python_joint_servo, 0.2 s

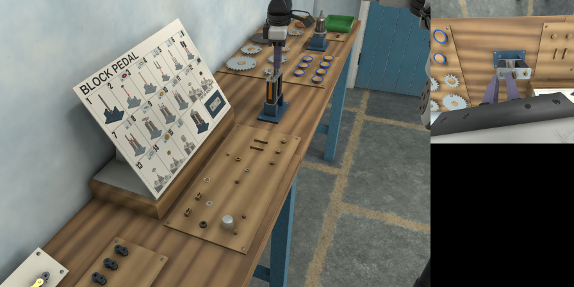R joints 85 101 -91 90 100 -89 172, 668 -355 157, 0 0 -100, -23 97 -1, 16. Torso joints 687. Camera 354 624 643, 39 -69 -61, -89 -45 -7
arm.servo_j([1.485, 1.757, -1.582, 1.572, 1.752, -1.558, 2.999])
arm.gripper.move(0.016)
torso.move(0.687)

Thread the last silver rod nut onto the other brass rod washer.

arm.servo_j([1.488, 1.798, -1.540, 1.598, 1.794, -1.592, 2.847])
arm.gripper.move(0.019)
